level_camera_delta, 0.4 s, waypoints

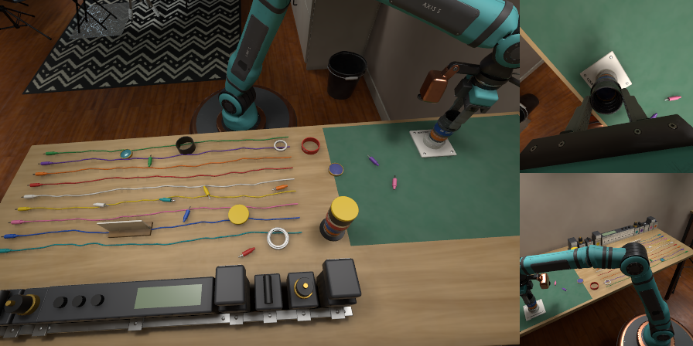R 533 548 507, 0 100 0, -31 0 -95, 52. Base. Camera 1432, -4 85 52, 100 5 0

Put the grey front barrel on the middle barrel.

R500501500500418500512 B500500500
